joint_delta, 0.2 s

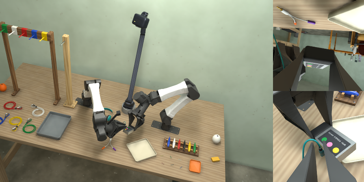R joints 35 36 80 71 31 77, 285 66 137, -55 65 -52, 74 67 6, 16. L joints 63 -35 148 19 127 27, 252 110 103, 80 -26 -54, 33 95 2, 43. Camera 1550 431 1502, -75 -19 -63, -31 94 9

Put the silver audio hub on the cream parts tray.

R498500499505500492505 L500500500499499500490
